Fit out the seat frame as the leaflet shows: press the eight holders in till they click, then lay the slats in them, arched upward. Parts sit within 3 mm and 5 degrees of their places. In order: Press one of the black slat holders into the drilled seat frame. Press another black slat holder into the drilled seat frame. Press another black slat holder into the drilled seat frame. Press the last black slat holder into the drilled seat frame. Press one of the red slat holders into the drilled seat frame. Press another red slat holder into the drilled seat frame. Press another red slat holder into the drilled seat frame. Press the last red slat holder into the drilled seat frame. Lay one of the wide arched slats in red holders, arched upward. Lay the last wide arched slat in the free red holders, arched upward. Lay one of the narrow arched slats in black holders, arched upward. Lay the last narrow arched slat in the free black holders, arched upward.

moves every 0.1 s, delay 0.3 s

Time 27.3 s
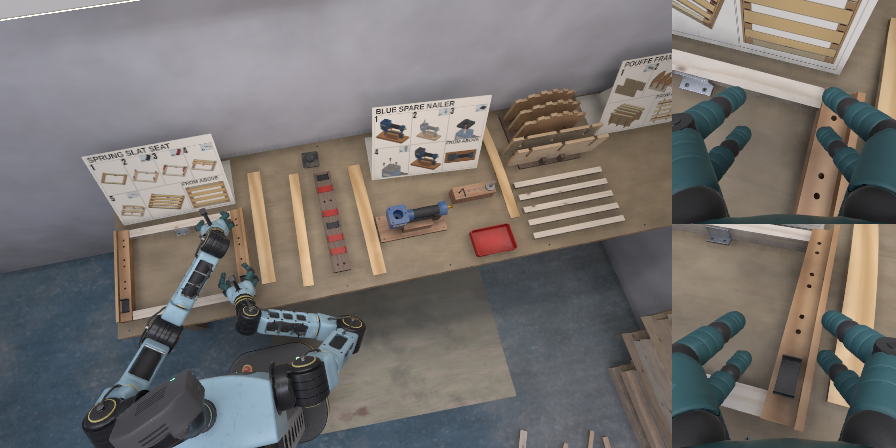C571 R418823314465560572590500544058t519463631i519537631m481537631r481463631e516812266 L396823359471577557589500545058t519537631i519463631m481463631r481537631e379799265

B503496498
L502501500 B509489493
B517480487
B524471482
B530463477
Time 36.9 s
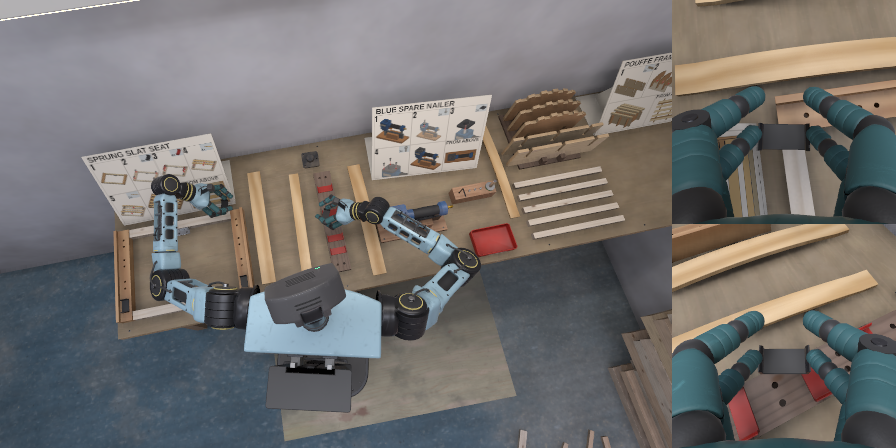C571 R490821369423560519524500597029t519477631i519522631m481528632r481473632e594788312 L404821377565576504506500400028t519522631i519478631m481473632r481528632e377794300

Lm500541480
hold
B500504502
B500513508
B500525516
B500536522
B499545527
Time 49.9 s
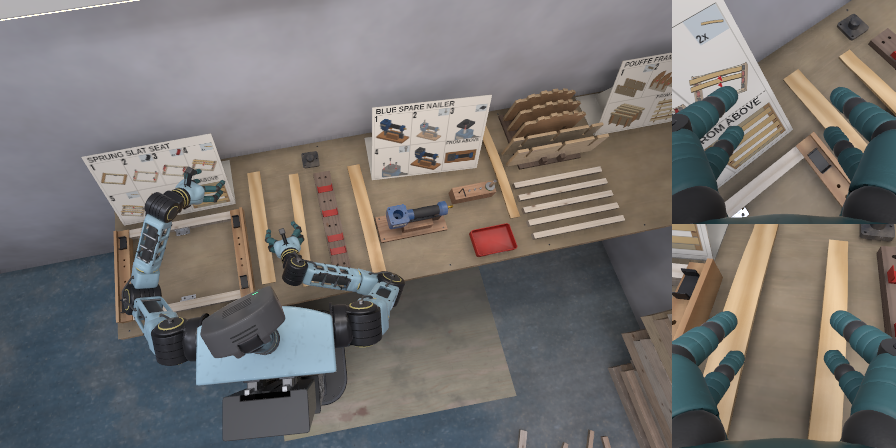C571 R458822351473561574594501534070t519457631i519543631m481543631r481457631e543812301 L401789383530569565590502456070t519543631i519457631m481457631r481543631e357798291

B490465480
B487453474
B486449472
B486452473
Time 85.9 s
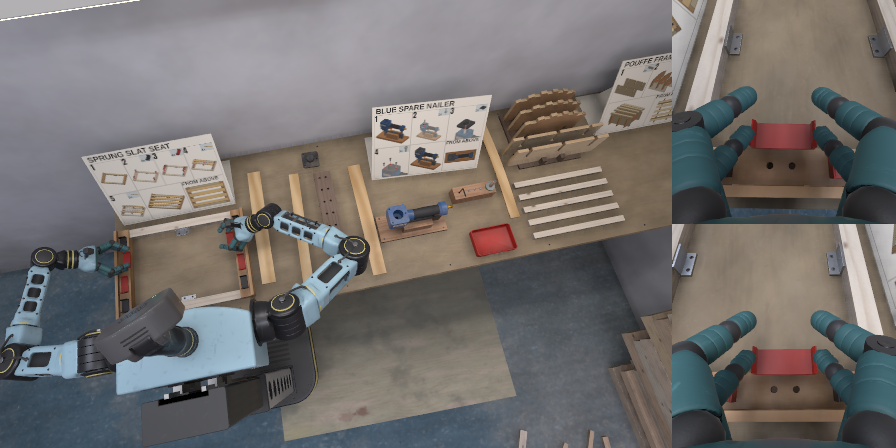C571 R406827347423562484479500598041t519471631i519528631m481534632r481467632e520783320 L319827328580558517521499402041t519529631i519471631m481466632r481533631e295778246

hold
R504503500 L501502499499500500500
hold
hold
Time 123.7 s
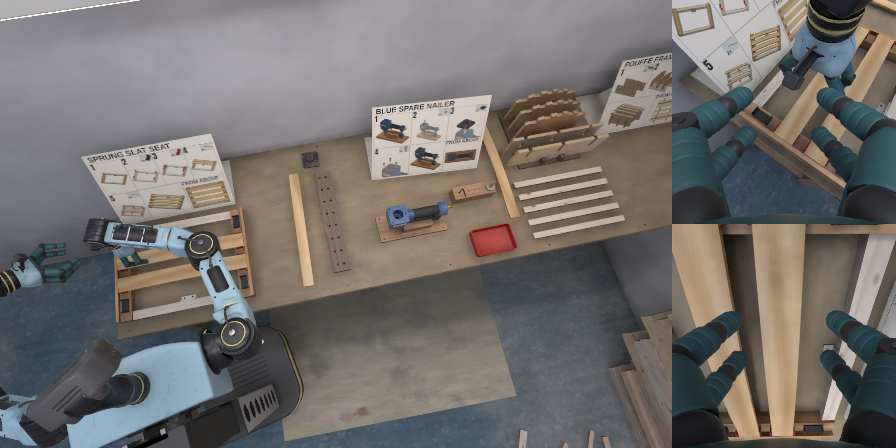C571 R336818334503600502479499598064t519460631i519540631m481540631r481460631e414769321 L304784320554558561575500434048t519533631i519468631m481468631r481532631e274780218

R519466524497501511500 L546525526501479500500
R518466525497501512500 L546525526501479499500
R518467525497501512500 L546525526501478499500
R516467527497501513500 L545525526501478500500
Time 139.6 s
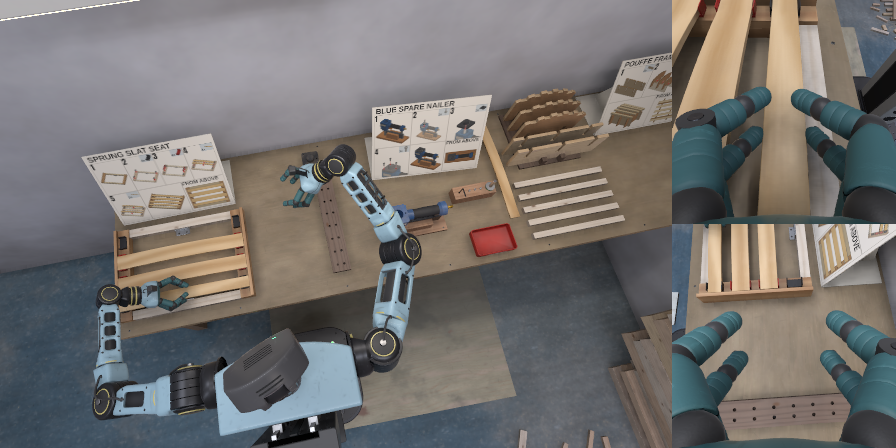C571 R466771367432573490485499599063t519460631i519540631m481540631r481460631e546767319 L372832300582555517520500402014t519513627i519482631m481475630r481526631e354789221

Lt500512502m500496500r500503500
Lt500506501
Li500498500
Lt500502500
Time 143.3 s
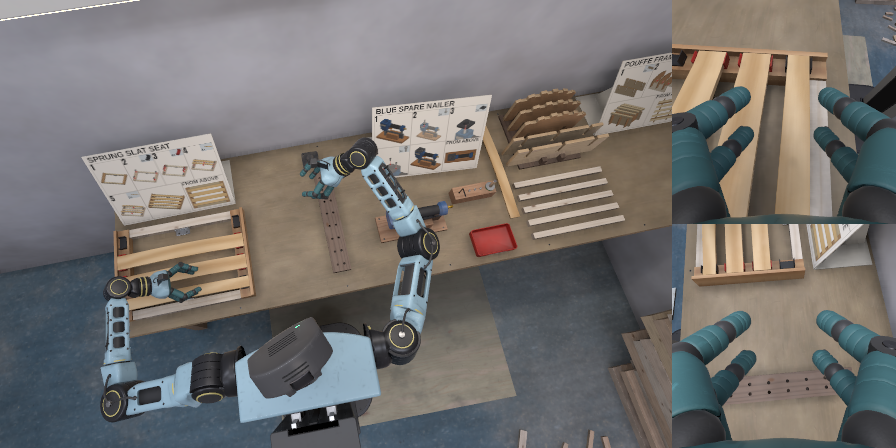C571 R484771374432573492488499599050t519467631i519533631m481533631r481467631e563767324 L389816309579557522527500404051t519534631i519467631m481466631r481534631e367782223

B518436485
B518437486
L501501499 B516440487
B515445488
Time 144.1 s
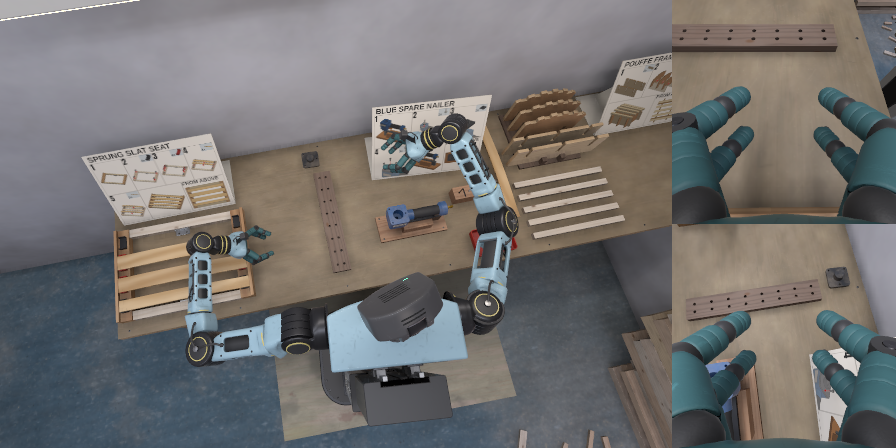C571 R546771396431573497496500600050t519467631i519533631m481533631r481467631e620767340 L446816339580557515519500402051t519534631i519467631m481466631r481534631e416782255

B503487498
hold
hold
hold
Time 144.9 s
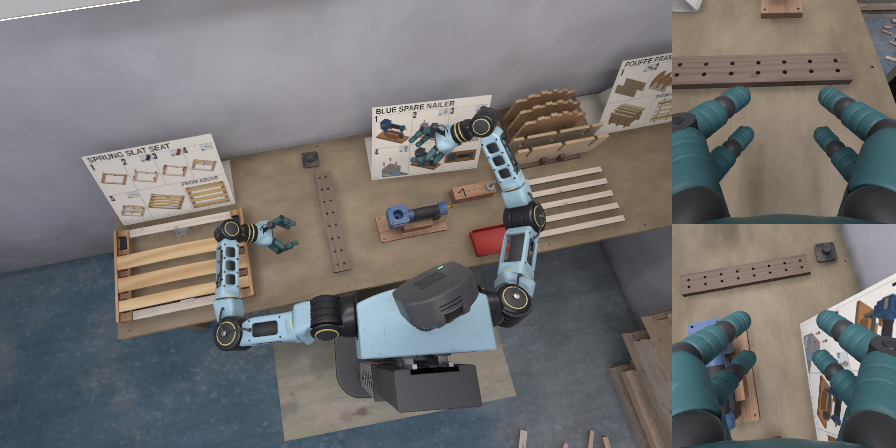C571 R564770401431573499498499600050t519467631i519533631m481533631r481467631e638767344 L463816346581557513516500401051t519534631i519467631m481466631r481534631e432782264

hold
R511506497500504498500
R523511496500509495500
R537517495499514493500
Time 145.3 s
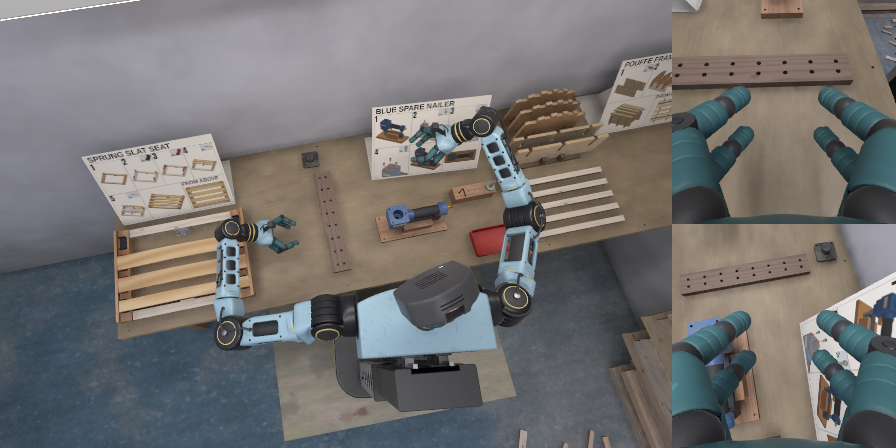C571 R564771402431573499498499600050t519467631i519533631m481533631r481467631e638767344 L463816347581557513516500401051t519534631i519467631m481466631r481534631e432782264

R545521494499517491500
R549524493498519490500
R550526493497520489500
R550526494496520489500
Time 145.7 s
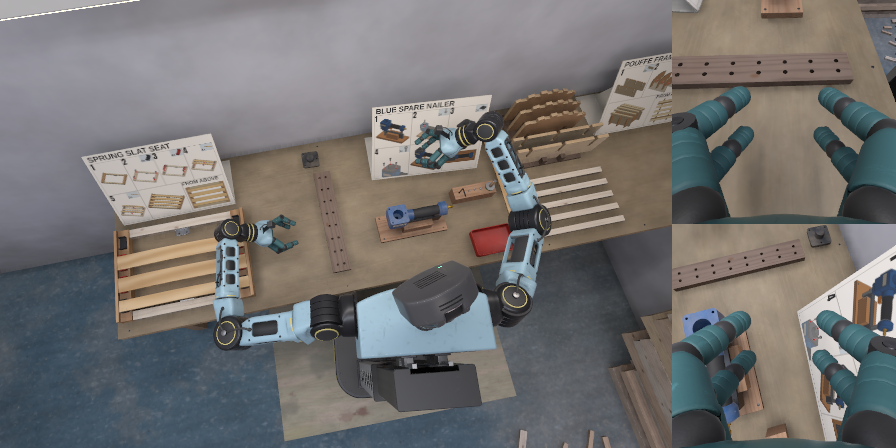C571 R571774401435576505508499600050t519467631i519533631m481533631r481467631e644769341 L463816347581557513516500401051t519534631i519467631m481466631r481534631e432782264

R551526494496520489500
R551526494496520489500
R551526494495520490500
R551525495494520490500
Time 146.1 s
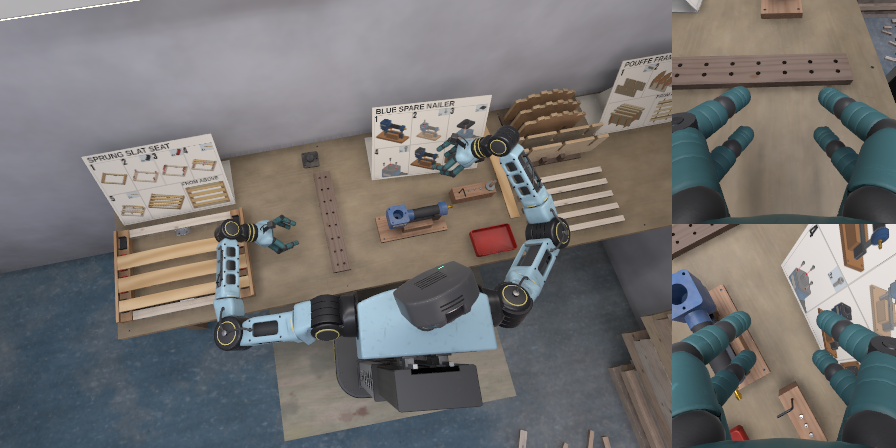C571 R589783399448584518532500595050t519467631i519533631m481533631r481467631e656771332 L463816347581557513516500401051t519534631i519467631m481466631r481534631e432782264

R551526495493520491500e516493483
R552526495493520491500
R552527495493520491500
R553527495492520492500
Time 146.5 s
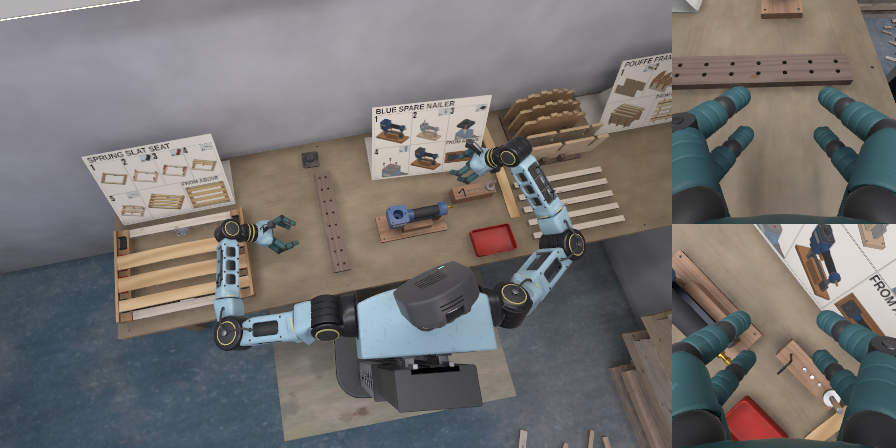C571 R607792398464590524554500584050t519467631i519533631m481533631r481467631e664771324 L463816347581557513516500401051t519534631i519467631m481466631r481534631e432782264

R553527495491520492500
R553527495491520493500
R553527495491520493500
R553528495491520494500
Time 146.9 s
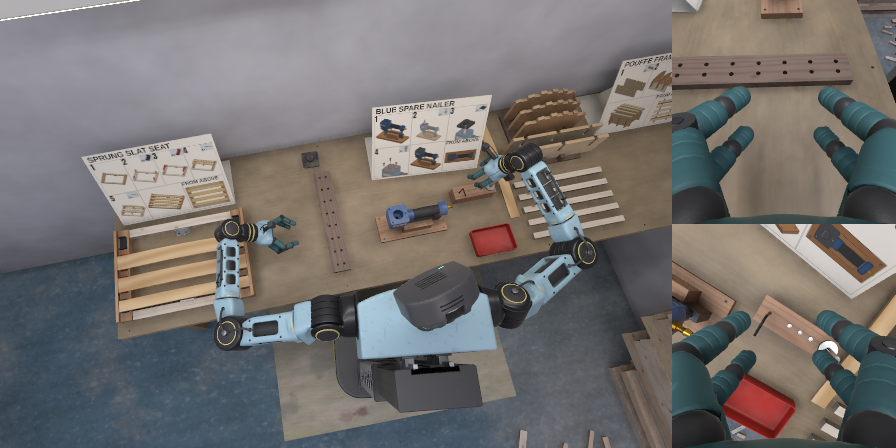C571 R626801396479595522573500568050t519467631i519533631m481533631r481467631e670769317 L463816347581557513516500401051t519534631i519467631m481466631r481534631e432782264

R553529495490520494500
R553530495490520495500
R551531495490519495500
R542529495492516496500
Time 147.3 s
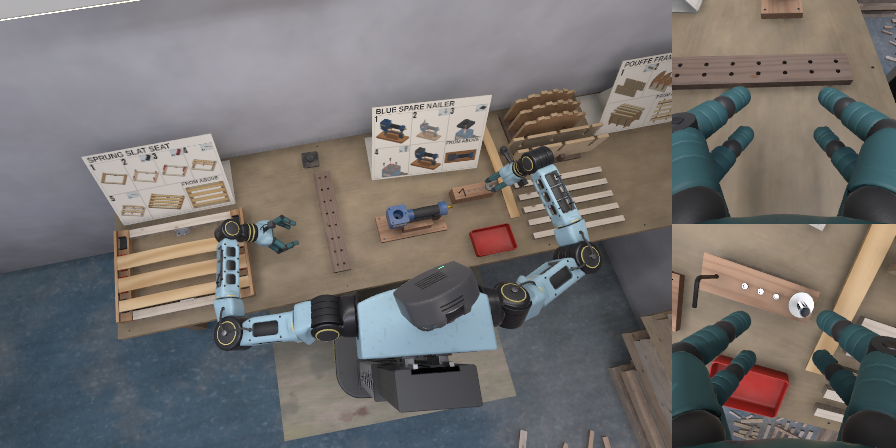C571 R645811395491599514588501548050t519467631i519533631m481533631r481467631e671769314 L463816347581557513516500401051t519534631i519467631m481466631r481534631e432782264

R531524496494511497500
R518516497497506498500
hold
hold
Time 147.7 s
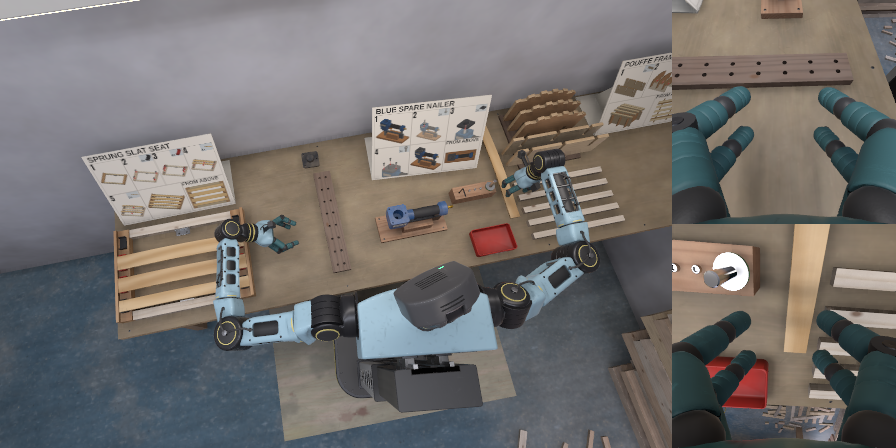C571 R663821393498600503597501526050t519467631i519533631m481533631r481467631e671771315 L463816347581557513516500401051t519534631i519467631m481466631r481534631e432782264

hold
hold
hold
R499501500
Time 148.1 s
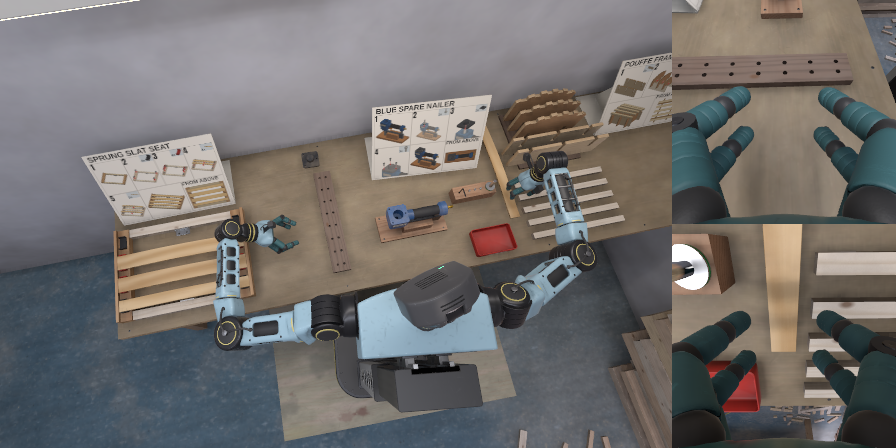C571 R668825392500600500598500521050t519467631i519533631m481533631r481467631e670772316 L463816347581557513516500401051t519534631i519467631m481466631r481534631e432782264

hold
R499500500
R499500500
hold
hold
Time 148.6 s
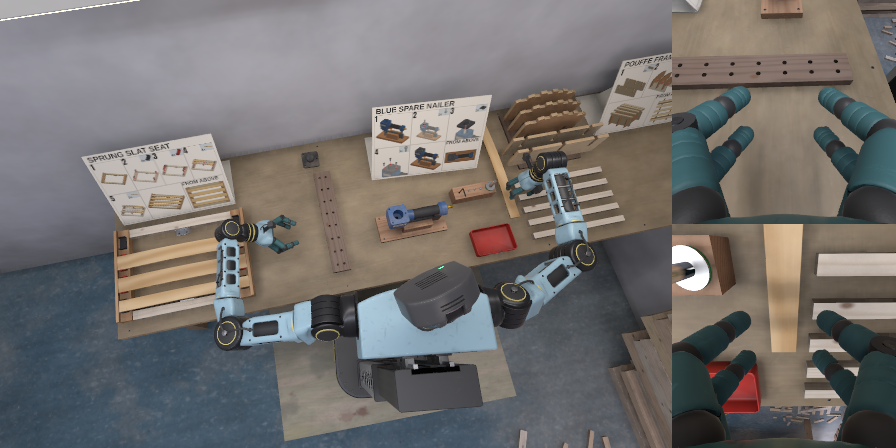C571 R668825393500600500598500521050t519467631i519533631m481533631r481467631e670772316 L463816347581557513516500401051t519534631i519467631m481466631r481534631e432782264

hold
R500512498
R500525497500501501500
R499538496e499505498
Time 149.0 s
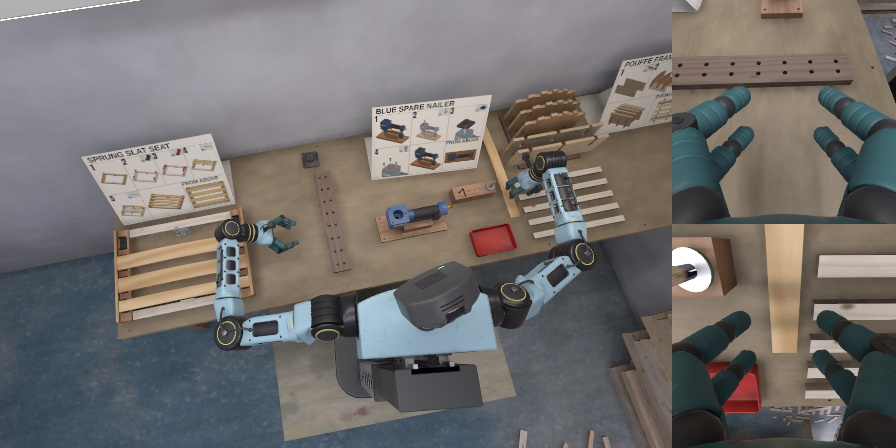C571 R667825393500600500598500521050t519467631i519533631m481533631r481467631e670772316 L463816347581557513516500401051t519534631i519467631m481466631r481534631e432782264

R499544496e498507498
R500542496e497509500
R500534497
R500520499
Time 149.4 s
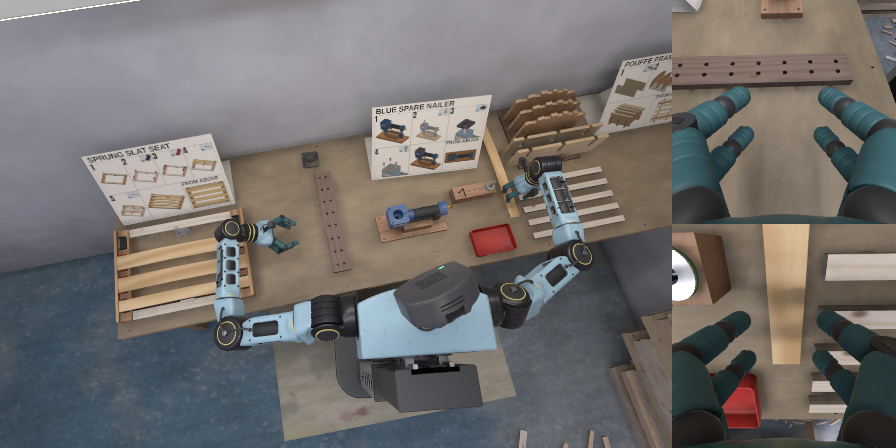C571 R667834392500600500598501520050t519467631i519533631m481533631r481467631e669774316 L463816347581557513516500401051t519534631i519467631m481466631r481534631e432782264

R500509499
R500503499
hold
hold
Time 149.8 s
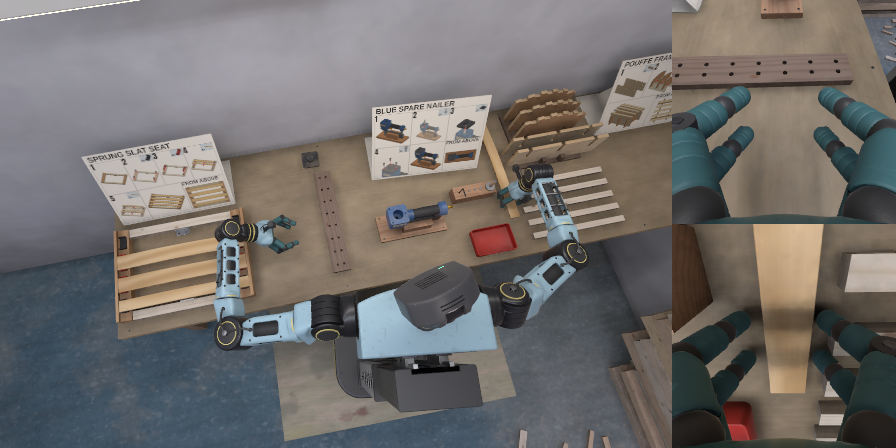C571 R667845392499600500598501520050t519467631i519533631m481533631r481467631e668777316 L463816347581557513516500401051t519534631i519467631m481466631r481534631e432782264

Rt500506500i500494500m500494500r500506500
R500500499501500499500t500512500i500488500m500488500r500512500
Rt500512500i500488500m500488500r500512500
Rt500503499i500495499m500495499r500505499
Rt500510497i500484495m500484495r500516495
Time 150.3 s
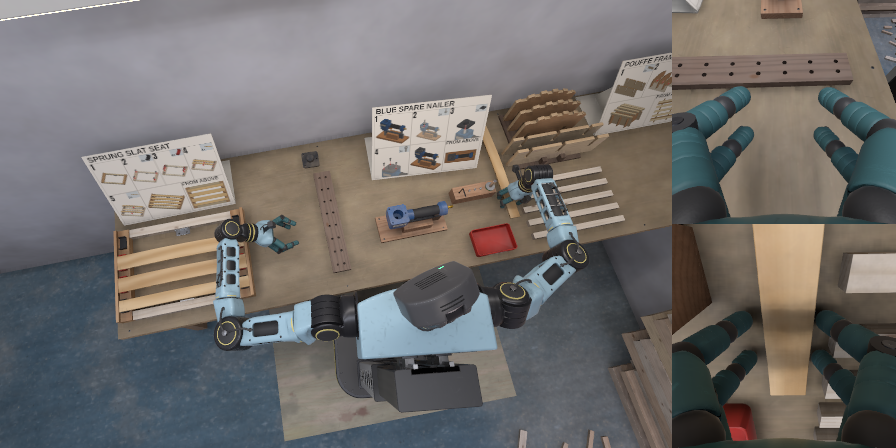C571 R667845392499600500598500520044t519470631i519531631m481530631r481470631e668777316 L463816347581557513516500401051t519534631i519467631m481466631r481534631e432782264

Rt500518493i500472489m500472489r500527489
Rt500521492i500468486m500468486r500532486
Rr500531486
Ri500468486
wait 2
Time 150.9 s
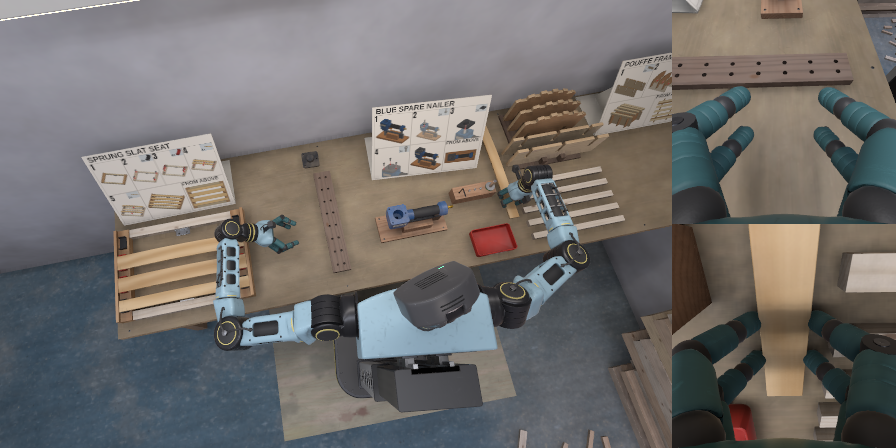C571 R667845392500600501598500520032t519477630i519525631m481525631r481476631e668777316 L463816347581557513516500401051t519534631i519467631m481466631r481534631e432782264

R501490499 L500506504500499500500
R501479499 L500511510500498500500
R500465499 L500512520500497500500
R499455500 L499509528500495500500
R500446500 L497500533500494500500
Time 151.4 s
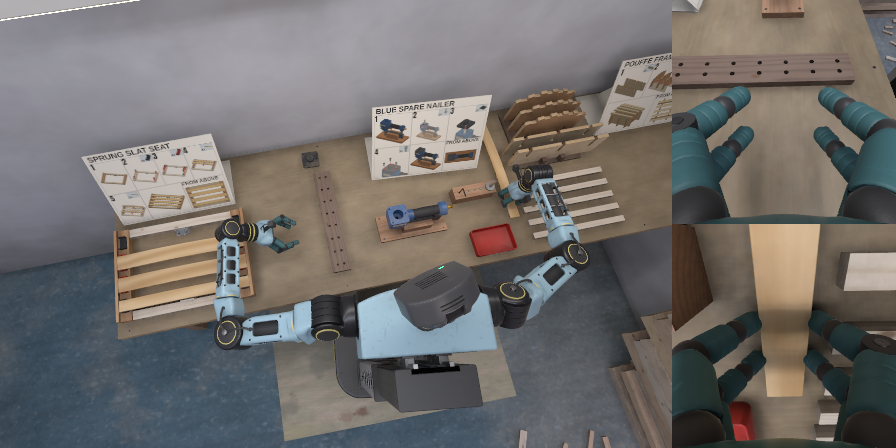C571 R667843392500600501598499520032t519477630i519525631m481525631r481477631e668777316 L463817348581557514517500401051t519534631i519467631m481466631r481534631e432782264

R502442500500499501500 L496490535501493501500
R512445499500498501500 L495480533501494501500
R524451498500495500500 L494473530501494501500
R538460497500492500500 L494468526501495500500
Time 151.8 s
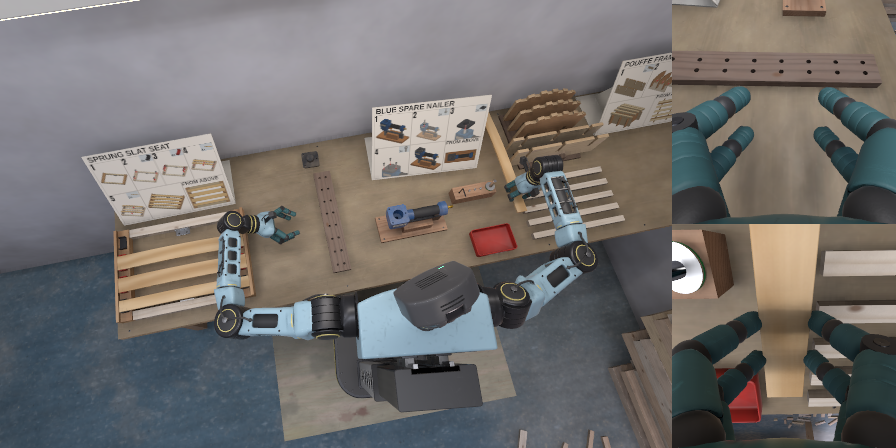C571 R667827392501600501598499520032t519477630i519525631m481525631r481477631e670772315 L463819358580557518522499402051t519534631i519467631m481466631r481534631e431782271

R548467495500490500500 L494465523500495500500
R554472494500487500500 L495464520500496500500
R556474492500485500500 L495463518501496500500
R555474490501483500500 L494462517501496500500
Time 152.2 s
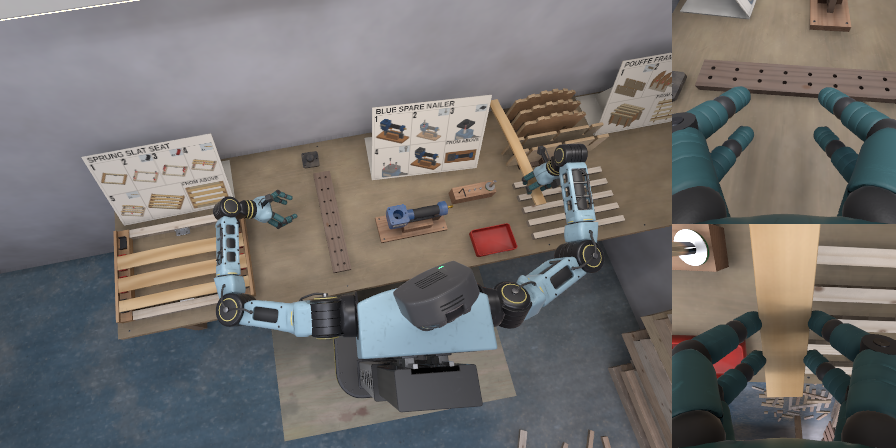C571 R677810391500600501596500527032t519477630i519525631m481525631r481477631e671767315 L461809369579557523528500404051t519534631i519467631m481466631r481534631e432782280

R552474488501481499500 L494461515
R546474486501480499500 L494461514500497500500
R538475484500479499500 L495462513
R528477483500479499500 L495465511500498500500
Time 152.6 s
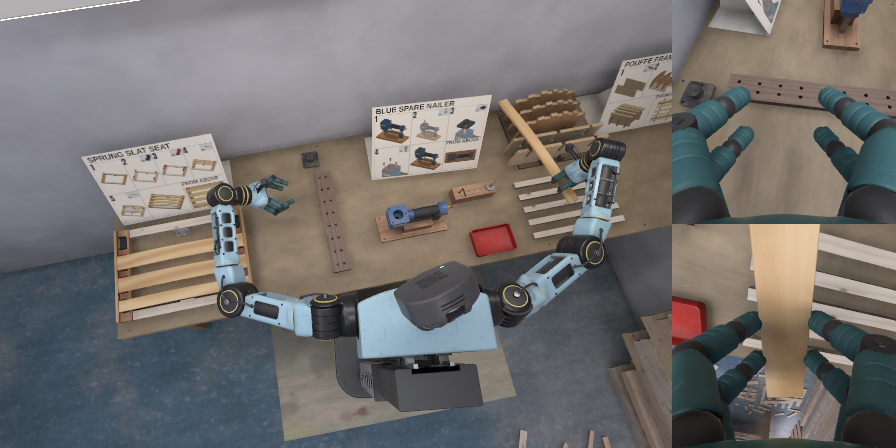C571 R696800389499600501590501545032t519477630i519525631m481525631r481477631e670763318 L459796376577558526532500405051t519534631i519467631m481466631r481534631e432780287

R519480483500480499500 L495468509501498499500
R509484484501483499500 L496474506501498499500
R502488486501487499500 L497480504
R499493490 L499489502500499500500
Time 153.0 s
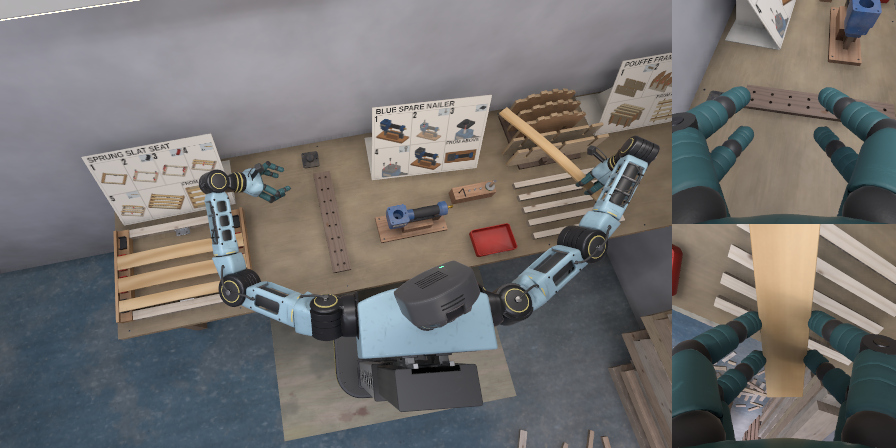C571 R709791384499600501575501566032t519477630i519525631m481525631r481477631e668756322 L457782381577558528535499406051t519534631i519467631m481466631r481534631e433777295

R498497495500497500500 L499495501
hold
hold
hold
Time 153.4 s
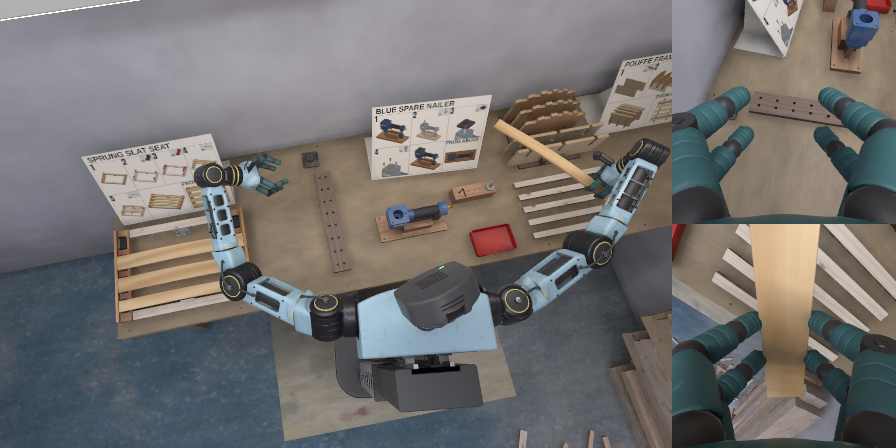C571 R711787380500600501565499576032t519477630i519525631m481525631r481477631e671755318 L456775383576557529536500407051t519534631i519467631m481466631r481534631e434775299

L500501497
hold
R499501497501500501500
R498501497
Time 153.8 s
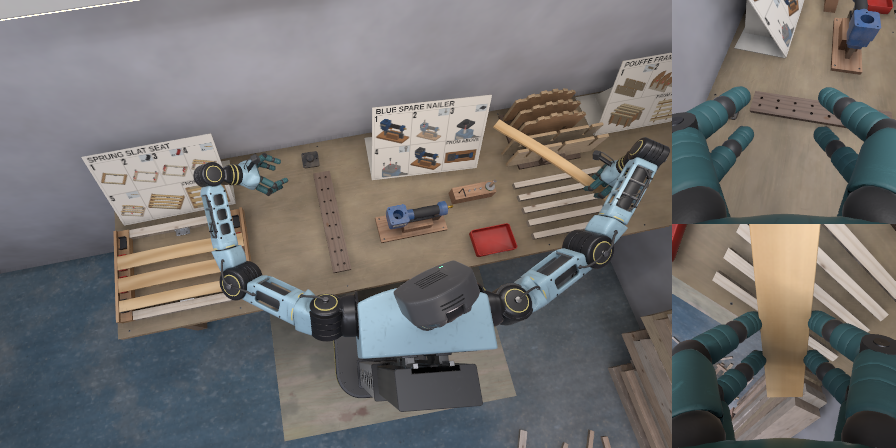C571 R711787380500600501565500576032t519477630i519525631m481525631r481477631e671755318 L456775383576557530536500407051t519534631i519467631m481466631r481534631e434775299

hold
hold
R499500498
hold
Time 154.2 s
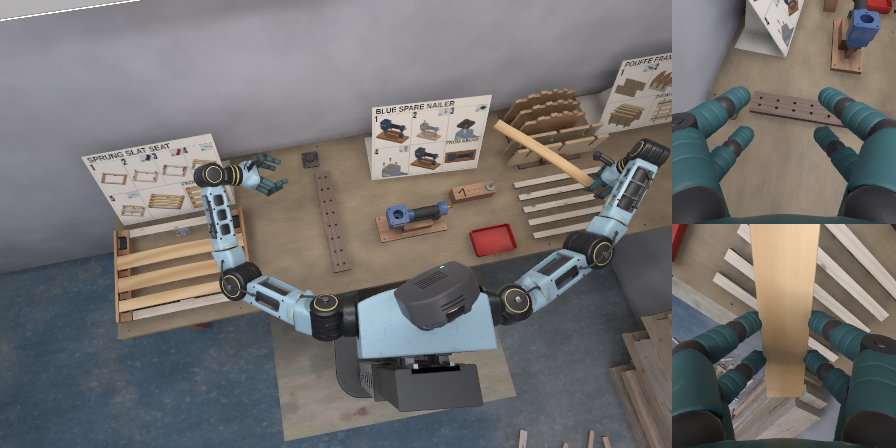C571 R711787380499600501565500576032t519477630i519525631m481525631r481477631e671755317 L456775383576557530536500407051t519534631i519467631m481466631r481534631e434775299

R499500498
B500502500
B500507501
B499515502
B498523503
B498531505
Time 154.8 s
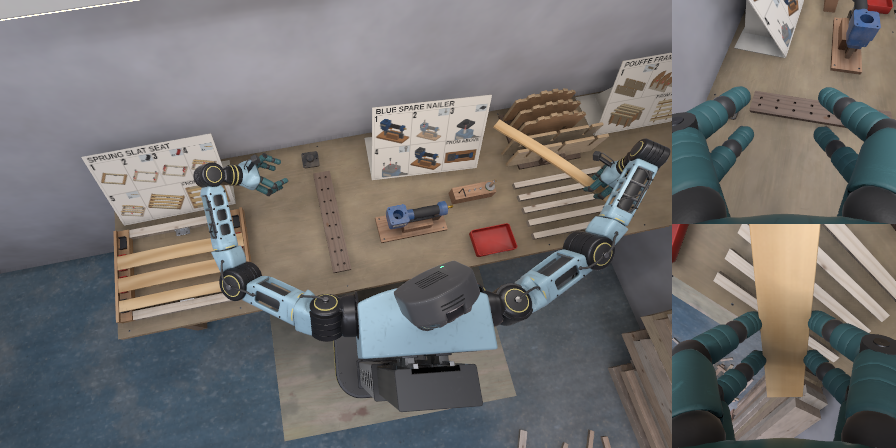C571 R710788380499600501565500576032t519477630i519525631m481525631r481477631e671755317 L456775383576558530536500407051t519534631i519467631m481466631r481534631e434775299

B498538506
B498544506
B497550507
B497555508
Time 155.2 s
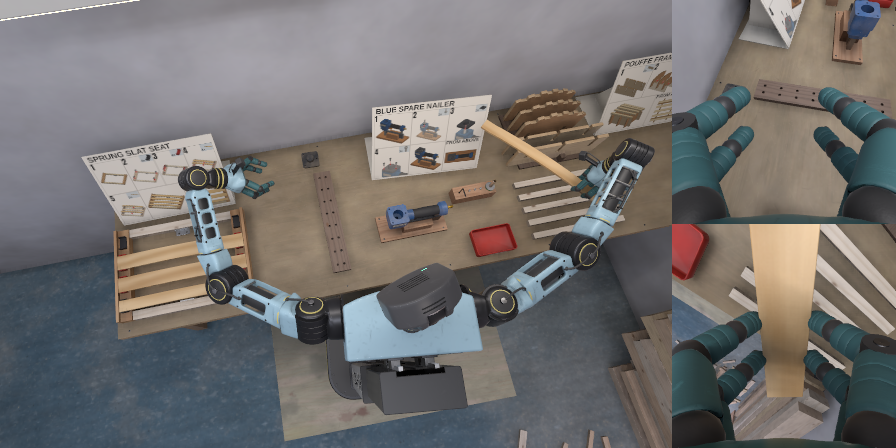C571 R698787380499600501564500577032t519477630i519525631m481525631r481477631e661755317 L443775380576558531538500407051t519534631i519467631m481466631r481534631e424775296

B497559508
B496563509
B496566510
B496567510
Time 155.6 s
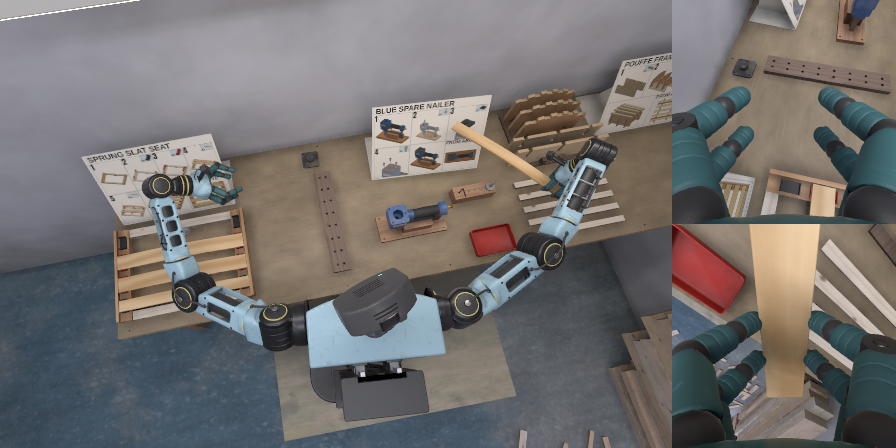C571 R672787380499600501562500578032t519477630i519525631m481525631r481477631e638755316 L418775375575558532540500408051t519534631i519467631m481466631r481534631e402775291

Rt500519493i500468485m500468485r500530487 B496568509
B496567509
B496566510
B496564510
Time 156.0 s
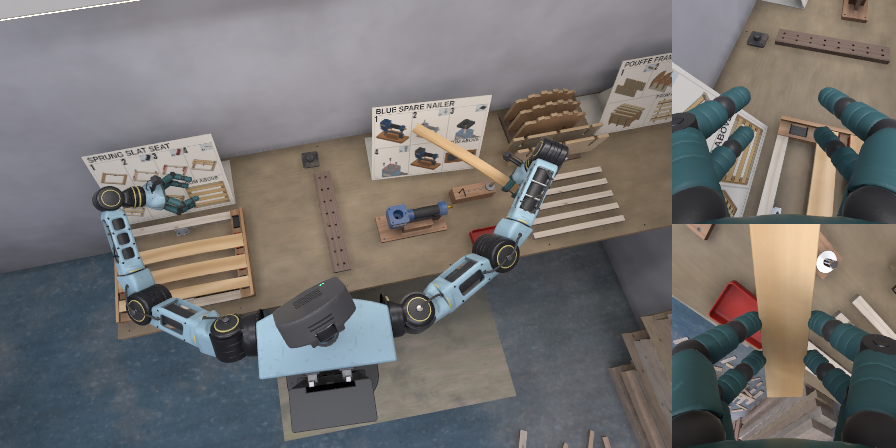C571 R639787380499600501560500580032t519477630i519525631m481525631r481477631e608755315 L385775367574557534542500409051t519534631i519467631m481466631r481534631e373775282

B496561509
B497557508
B497553507
B497547507
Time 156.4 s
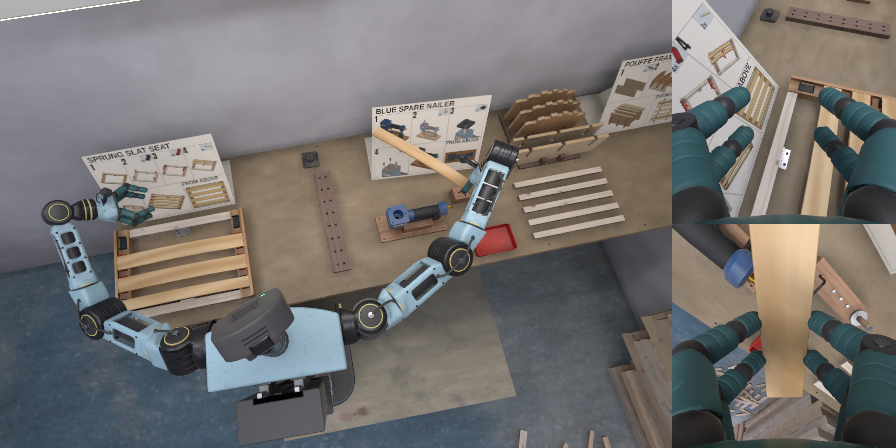C571 R607787378499600501557500582031t519477630i519525631m481524631r481477631e577755312 L353775358573557537545500411051t519534631i519467631m481466631r481534631e343775273

B498541507
B498534505
B498526503
R513502509 B499518502
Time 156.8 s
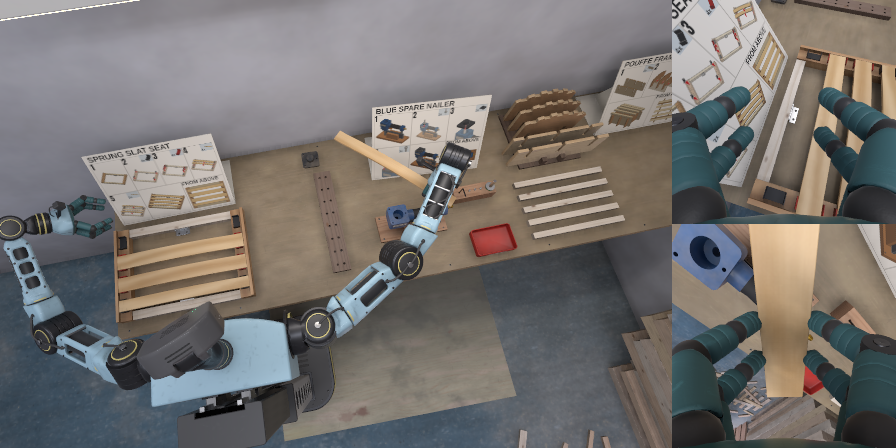C571 R576785374501600501555498583031t519477630i519524631m481524631r481477631e552755311 L323777349573556539547499412051t519534631i519467631m481466631r481534631e319775265

R506496509501500500500 B500511501
hold
R507499508501500500500
R510501508
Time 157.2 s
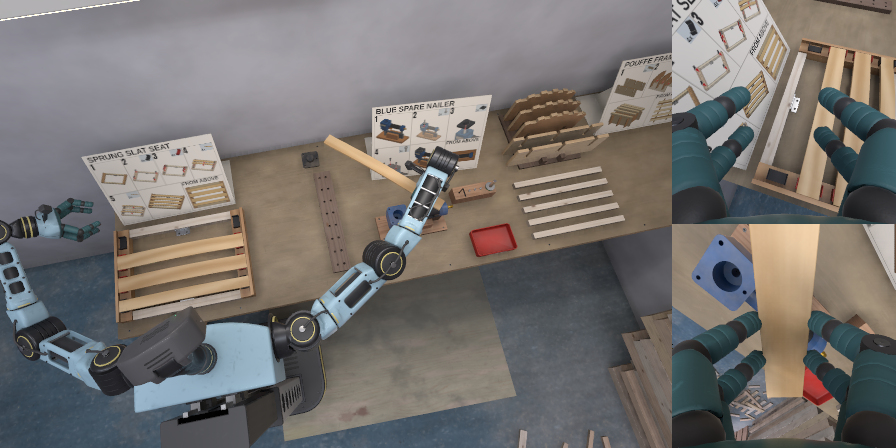C571 R570788373499600501555500584031t519477630i519525631m481524631r481477631e538754311 L318775346572557539548500412051t519534631i519467631m481466631r481534631e307775261

hold
hold
hold
hold
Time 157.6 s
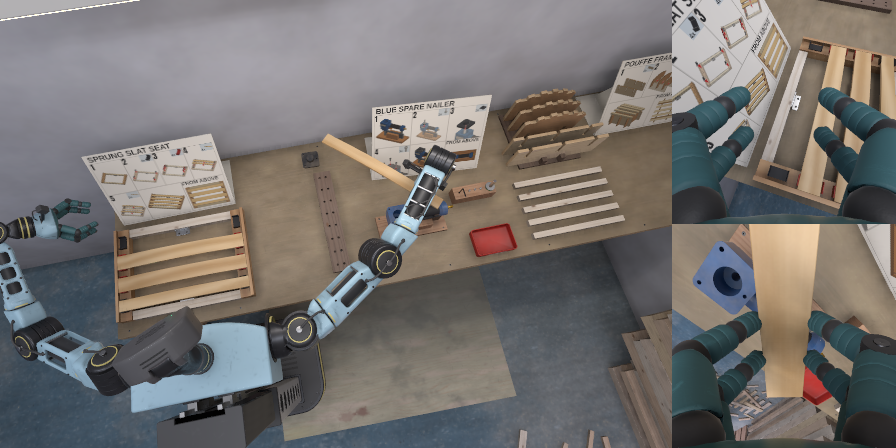C571 R570788374500600502555499584031t519477630i519525631m481524631r481477631e536753311 L317775346572557539548500412051t519534631i519467631m481466631r481534631e306775261

hold
hold
R492504508500497501500 L503500498
R476507511500495501500
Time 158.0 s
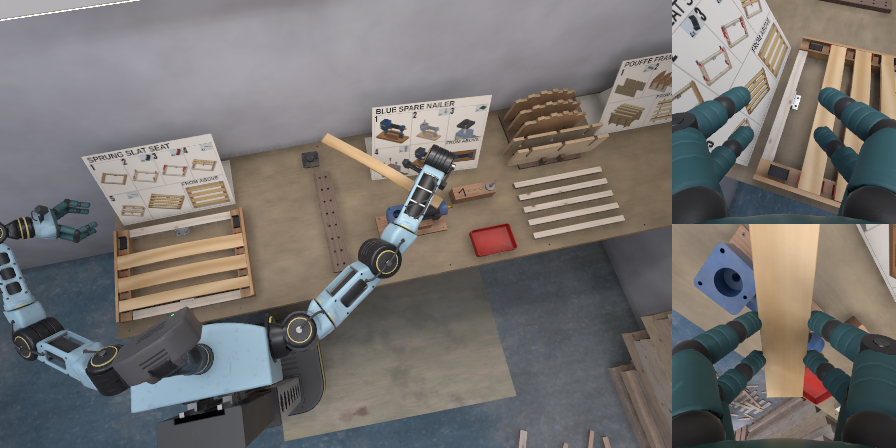C571 R569787374500600502555499584031t519477630i519525631m481524631r481477631e536753311 L316775346572557539548500412051t519534631i519467631m481466631r481534631e306775261

R459512512500492501500
R447515510500490502500
R440517507500489502500
R437517505500489502500
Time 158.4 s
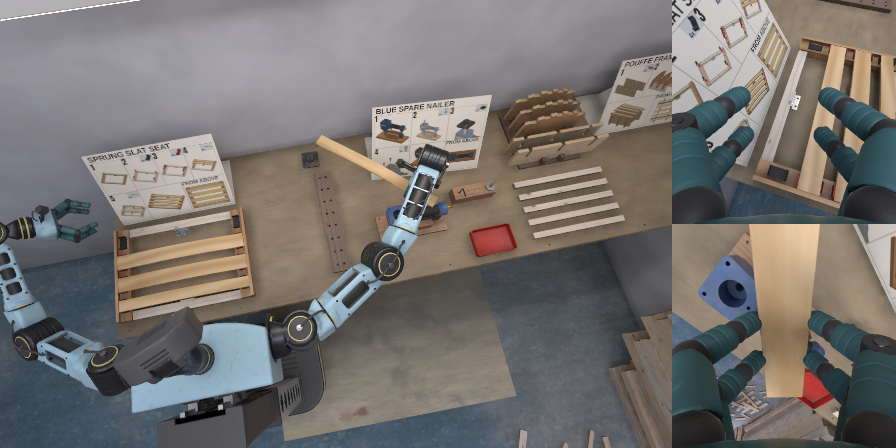C571 R564789376500600501551499586031t519477630i519525631m481524631r481477631e537755310 L317775346572557539548500412051t519534631i519467631m481466631r481534631e306775261

R437517503500490503500
R436517502500490503500e498506503
R436517501500490503500
R436516500500490502500
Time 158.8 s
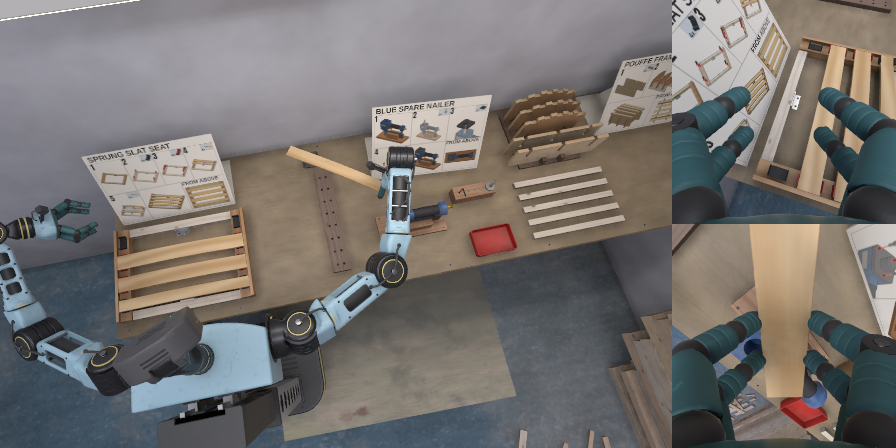C571 R542794379501600501540499592031t519477630i519524631m481524631r481477631e541762305 L316775346572557539548500412051t519534631i519467631m481466631r481534631e306775261

R436516499500491502500
R436516499500491502500
R436516498500491502500
R436516496500491502500
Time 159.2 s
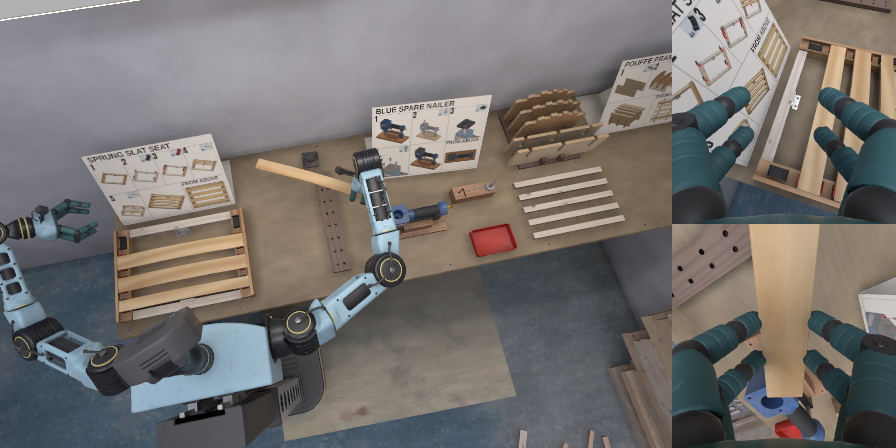C571 R519800379500600501529499596031t519477630i519525631m481524631r481477631e540765306 L316775346572557539548500412051t519534631i519467631m481466631r481534631e306775261

R436515495500491502500
R436515494500491502500e469510526
R436515494500492502500e465508528
R436515493500492502500
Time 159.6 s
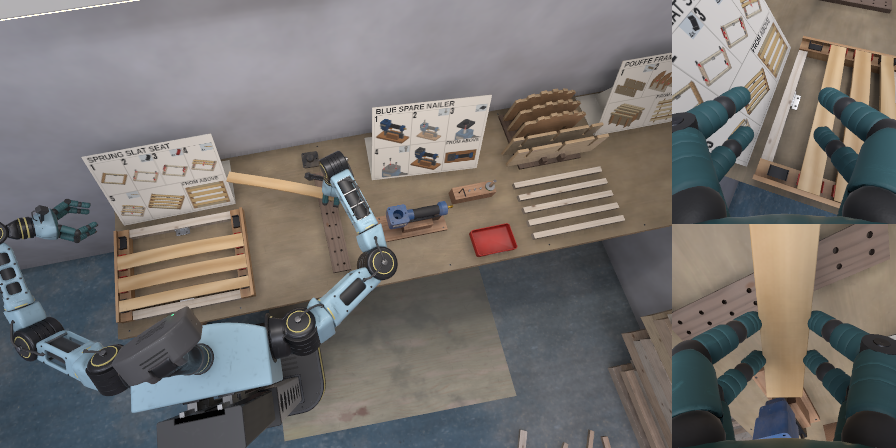C571 R496805378500600501518499598031t519477630i519524631m481524631r481477631e535769310 L316775346572557539548500412051t519534631i519467631m481466631r481534631e306775261

R436515493500492502500
R437515492500492502500
R437515491500492502500
R437514490500492501500
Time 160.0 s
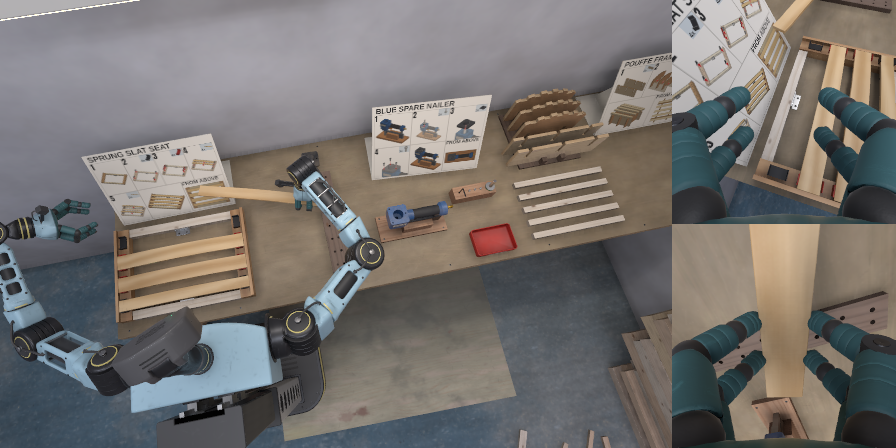C571 R472810376499600501508500600031t519477630i519524631m481524631r481477631e527772317 L316775346572557539548500412051t519534631i519467631m481466631r481534631e306775261

R437515489500493501500
R437515489500493501500
R438515489501493502500
R438514488501493502500
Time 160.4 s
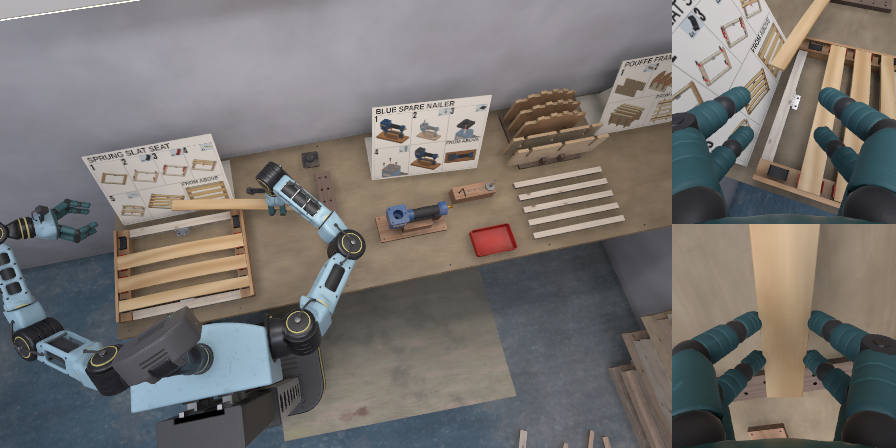C571 R449815373498600500498500600031t519477630i519524631m481524631r481477631e514777324 L316775346572557539548500412051t519534631i519467631m481466631r481534631e306775261

R438515487501493502500e434497510
R438515487500493501500
R440516487500493501500
R443515487501494502500
